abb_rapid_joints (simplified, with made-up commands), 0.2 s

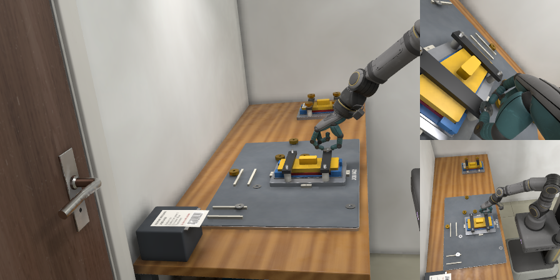R joints 60 -15 38 140 52 24 -59, 398 -76 820, 0 0 -100, 100 -8 0, 10, tips 15 24 90, 15 54 91, 5 38 53. Torso joints 389. Base. Camera 285 1287 1338, 30 -90 -31, -95 -27 -14
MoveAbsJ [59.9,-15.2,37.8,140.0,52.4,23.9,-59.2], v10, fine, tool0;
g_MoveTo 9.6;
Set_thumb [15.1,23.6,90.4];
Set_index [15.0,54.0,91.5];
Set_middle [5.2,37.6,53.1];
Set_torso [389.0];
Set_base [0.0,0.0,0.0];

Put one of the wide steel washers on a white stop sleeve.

MoveAbsJ [59.7,-14.7,37.8,140.3,52.8,23.2,-59.7], v10, fine, tool0;
g_MoveTo 9.1;
Set_thumb [15.0,23.1,89.9];
Set_middle [5.2,37.7,53.0];
Set_base [-0.1,-0.1,0.0];
